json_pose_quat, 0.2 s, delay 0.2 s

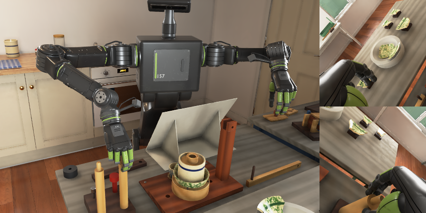R 506 -243 967, 0 0 -100, 95 30 0, 22, tips 15 26 124, 24 63 125, 6 64 126, -10 40 66, -21 39 60. L 410 335 1099, 0 0 -100, -99 14 0, 54, tips 15 -12 124, 24 -81 126, 6 -82 125, -10 -40 66, -22 -39 60. Base. Camera 1284 -286 1483, -91 18 -37, 19 98 3
{"right": {"position": [0.506, -0.243, 0.967], "rotation": [0.001, -0.590, -0.808, 0.002], "gripper": 0.022, "thumb": [0.015, 0.026, 0.124], "index": [0.024, 0.063, 0.125], "middle": [0.006, 0.064, 0.126], "ring": [-0.010, 0.040, 0.066], "little": [-0.021, 0.039, 0.060]}, "left": {"position": [0.410, 0.335, 1.099], "rotation": [0.000, -0.656, 0.755, 0.000], "gripper": 0.054, "thumb": [0.015, -0.012, 0.124], "index": [0.024, -0.081, 0.126], "middle": [0.006, -0.082, 0.125], "ring": [-0.010, -0.040, 0.066], "little": [-0.022, -0.039, 0.060]}, "base": [0.000, 0.000, 0.000]}

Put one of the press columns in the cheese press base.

{"right": {"position": [0.506, -0.243, 0.972], "gripper": 0.006, "thumb": [0.016, 0.041, 0.121], "index": [0.023, 0.058, 0.124], "middle": [0.006, 0.057, 0.123], "ring": [-0.010, 0.040, 0.061], "little": [-0.020, 0.039, 0.056]}, "left": {"index": [0.023, -0.082, 0.126], "little": [-0.021, -0.039, 0.060]}}
